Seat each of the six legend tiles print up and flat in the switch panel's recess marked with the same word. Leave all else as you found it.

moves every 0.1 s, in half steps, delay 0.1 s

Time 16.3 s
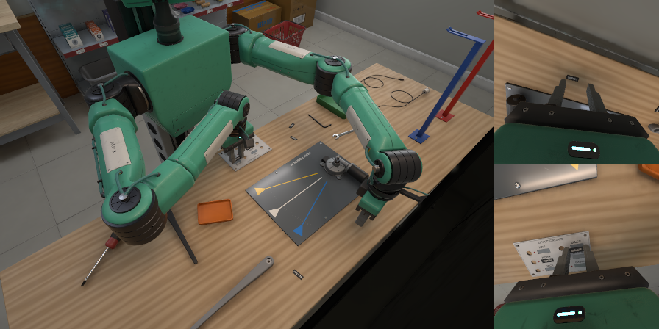C549 R489671397500600500421500438027e443617317 L578669341499600500431500428042e562615433

L498498502
hold
hold
hold
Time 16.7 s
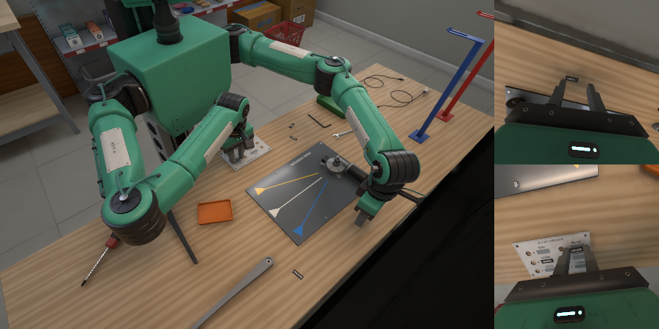C549 R490672397500600500421500438027e443617317 L578669341500600500429500429042e562616433

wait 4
R498498502
L496498502
R498498502
hold
hold
R500506500498502500500 L502500504500502500500
R500512498498504502500 L507504507500506500500
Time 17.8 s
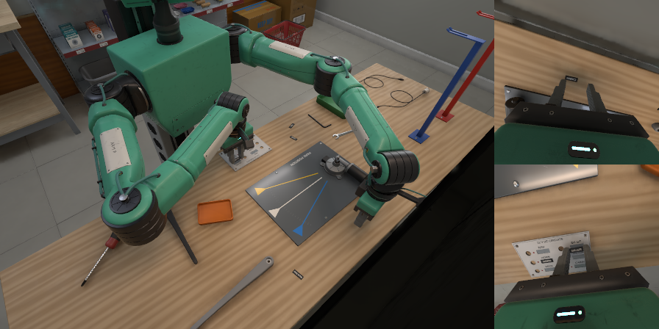C549 R489672397500600500421500438027e443617317 L578669341500600500429500429042e562616433

R500510498 L509508509500508500500
R500504500498502500510 L507512509500506500500
R500500502498500498507 L505516508500504500500
L502516506500504500496
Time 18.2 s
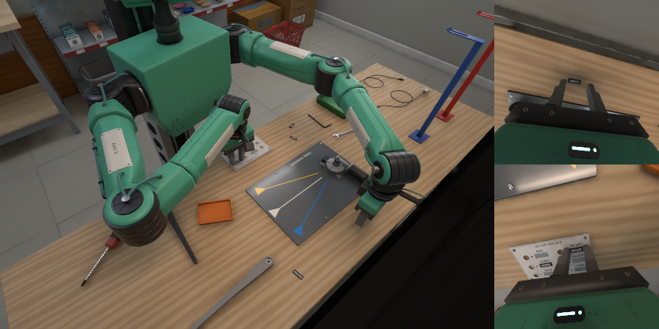C549 R490674396499600499420498440033e443618318 L580671342500600500426500432042e563617434

L500514502
L498510502
L498506502
L498502502
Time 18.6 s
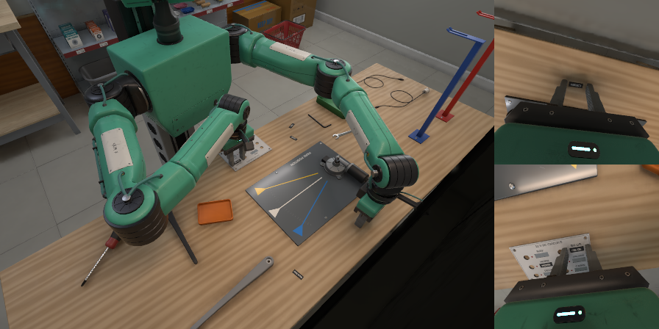C549 R490674397500600499420499440034e443618318 L580675343500600500425500434038e563618434

L498502502
hold
hold
R496498498 L498500502500500500495
R494498497502500502500
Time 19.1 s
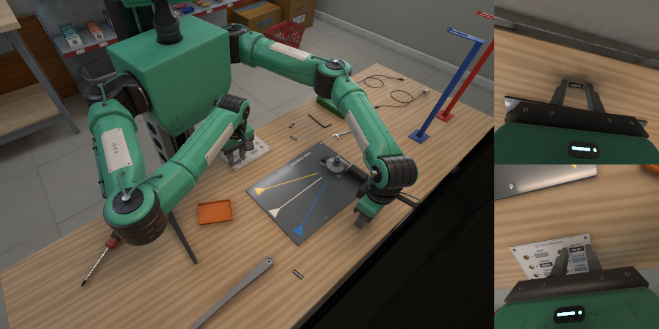C549 R490674397500600499420499440034e443618318 L580675343500600500425500434037e563619434

R494498497 L498498502500500500495
R496500498500500500500
R498498502 L498500502500500500495
R502498504 L498498502
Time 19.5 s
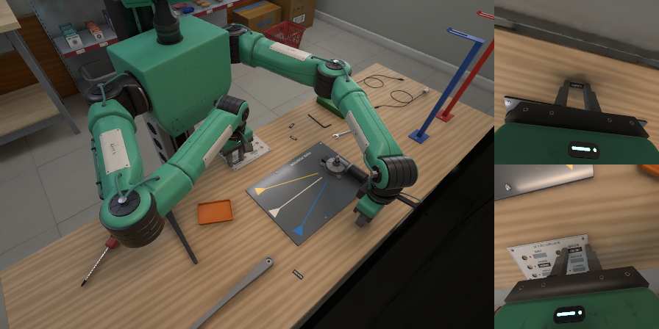C549 R489674396499600499420499440034e442618317 L580675343500600500425500434028e563619434

R508494497496500496500 L498498502500500500495
R507492489491500493500e500482502 L498498502500500500504
R498494476489500491500
R489498469489500491500
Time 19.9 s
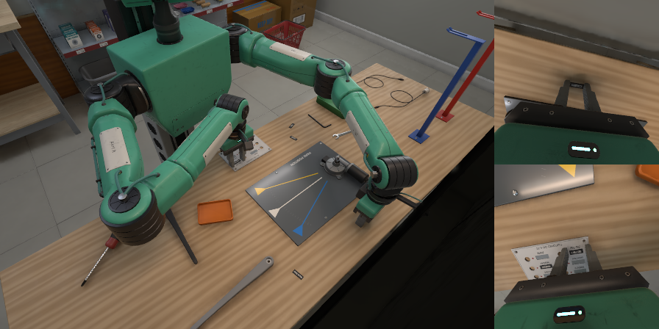C549 R490673394502600495420499440034e442616317 L580675343500600500425500434027e563618434

R488502477
R491502491496500498500
R492502503498500500500
R493500509
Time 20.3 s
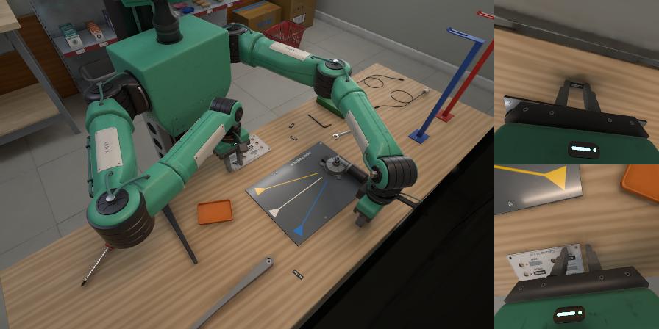C549 R488673390506599491420499440034e438615315 L580675343500600500425500434027e563618434

R498498504
R504498496
R504498496
hold
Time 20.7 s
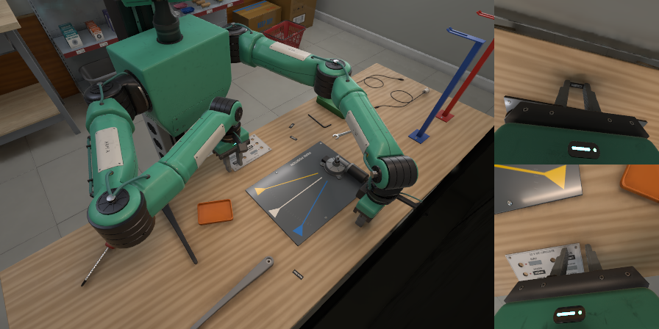C549 R488673390505599491420499440034e438615315 L580675343500600500425500434027e563618434

R500498502
hold
R500496502
R498486502
R502474496500504500508
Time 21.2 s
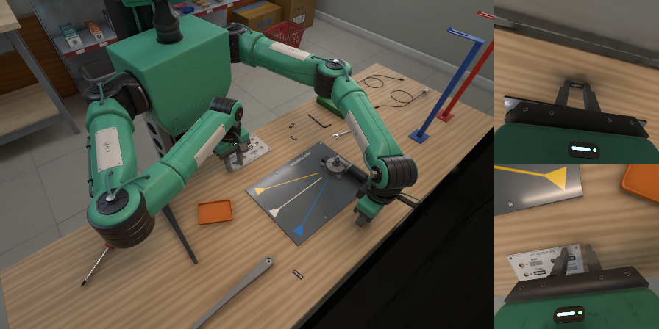C549 R488673390505599491420499440034e438615315 L580675343500600500425500434027e563618434

R515456469500518500500
R533444435502532502500
R548454404504544502500
R556474383504552502500e453494486
